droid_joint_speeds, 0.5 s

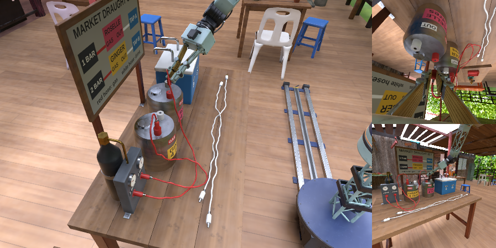R joints 15 58 86 78 54 45, 1024 13 301, 40 71 -57, -87 50 1, 15. Torso joints 269. Camera 774 881 851, 16 -72 -68, -98 -22 1

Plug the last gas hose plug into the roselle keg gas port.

[0.00, 0.06, -0.02, 0.03, -0.01, -0.05, 1.00, 0.000]
